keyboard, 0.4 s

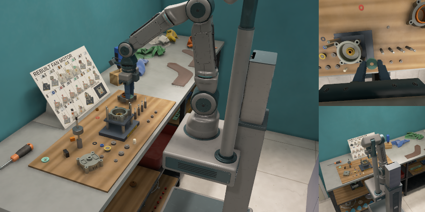R -122 662 1279, 1 100 0, 38 0 92, 28. Base. Camera 827, 1 49 87, 100 -2 0

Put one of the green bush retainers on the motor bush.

> a37 f20 s49 x3
